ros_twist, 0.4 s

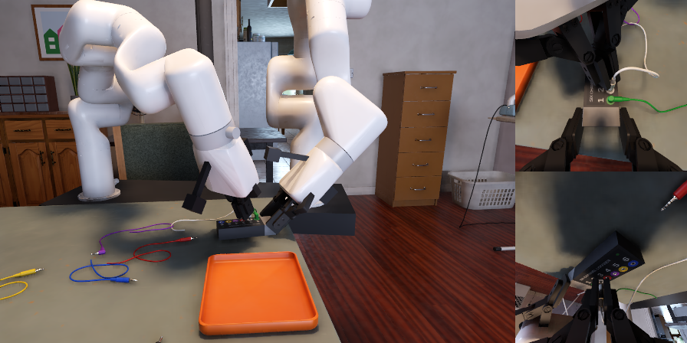R 443 198 858, -36 23 -91, -53 -85 -1, 6. L 421 261 831, 22 -67 -70, -95 -31 0, 44. Camera 1050 296 1074, -97 -11 -24, -11 99 -1

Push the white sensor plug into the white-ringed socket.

right_twist: {linear: {x: -0.002, y: -0.005, z: -0.017}, angular: {x: 0.00, y: 0.00, z: 0.00}}
right_gripper: {position: 0.000}
left_twist: {linear: {x: 0.000, y: 0.000, z: 0.000}, angular: {x: 0.00, y: 0.00, z: 0.00}}
left_gripper: {position: 0.035}
